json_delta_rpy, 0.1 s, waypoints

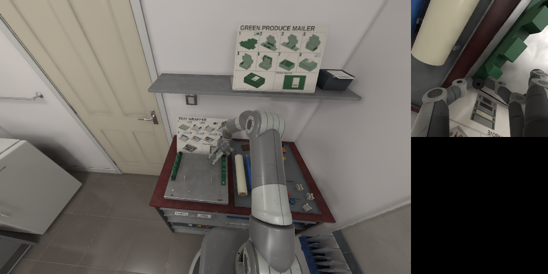R 686 92 66, -1 2 -100, -55 83 2, 24, tips 0 -27 175, 30 112 168, 0 21 176, -30 111 168. Base. Camera 22 165 891, 72 7 -69, 10 -99 0

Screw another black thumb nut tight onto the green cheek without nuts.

{"arm": {"position": {"x": 0.0, "y": 0.4, "z": 0.3}, "rotation": {"roll": 0.0, "pitch": 0.0, "yaw": 16.0}, "grip": 0.05, "thumb": {"thumb_x": 0.0, "thumb_y": 9.9, "thumb_z": -3.0}, "index": {"index_x": 0.0, "index_y": 6.2, "index_z": -4.7}, "middle": {"middle_x": 0.0, "middle_y": -14.0, "middle_z": -5.0}, "ring": {"ring_x": 0.0, "ring_y": 2.1, "ring_z": -2.1}}}
